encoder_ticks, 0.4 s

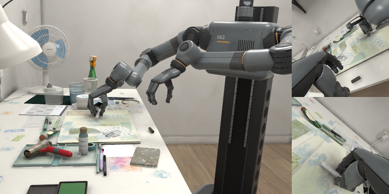R joints -2 66 -19 113 21 -75 85, 504 -459 29, -1 -1 -100, 66 -75 1, 9, tips 16 31 124, 24 57 125, 6 57 125, -13 55 121. L joints 75 28 -82 115 39 -73 77, 453 -159 135, 0 0 -100, -84 54 0, 50, tips 17 -13 123, 27 -80 124, 6 -80 125, -16 -80 121. Torso joints 588. Camera 1431 489 415, -78 -58 -23, -60 80 5
2020,2801,1829,3331,2293,1190,3011,9,16,31,124,24,57,125,6,57,125,-13,55,121,2907,2363,1115,3357,2496,1214,2926,50,17,-13,123,27,-80,124,6,-80,125,-16,-80,121,588

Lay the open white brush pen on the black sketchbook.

2019,2803,1834,3338,2296,1183,3011,14,16,29,124,24,60,126,6,60,125,-13,58,121,2906,2363,1115,3357,2496,1215,2926,50,17,-13,123,26,-80,124,6,-80,124,-15,-80,121,588
